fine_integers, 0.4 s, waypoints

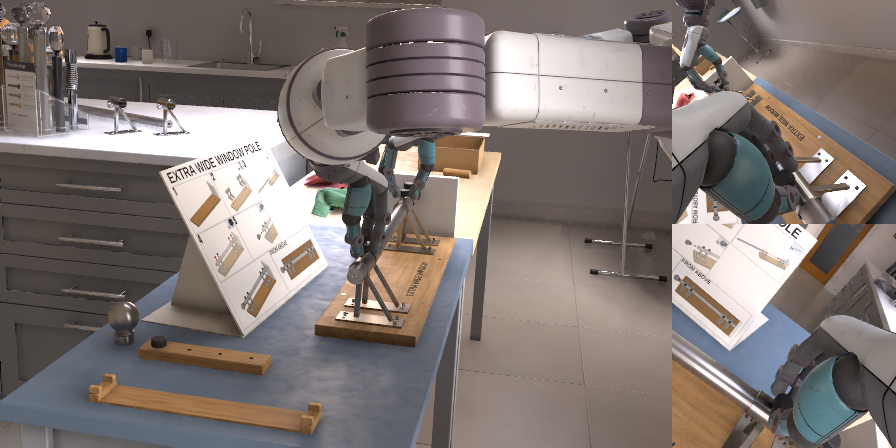R 700 -298 145, 6 2 -100, 95 31 6, 14, tips 22 41 153, 33 76 154, 9 75 154. L 612 136 145, 0 -7 -100, 10 99 -7, 14, tips 21 -41 153, 34 -75 154, 8 -75 154. Base. Camera 93 1379 533, 40 -88 -26, -91 -42 3
70013,-29815,14487,18216,25125,787,1433,2162,4082,15316,3344,7579,15398,940,7532,15423,61236,13550,14518,1579,31289,-1057,1409,2124,-4059,15265,3419,-7491,15419,837,-7526,15410,0,0,0

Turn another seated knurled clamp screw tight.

70117,-29756,14485,24815,18347,552,52,2372,5372,14968,3240,7005,15273,887,7028,15186,61316,13366,14467,14410,28222,-975,33,2128,-5344,14877,3222,-6843,15233,835,-6981,15206,-6,16,4
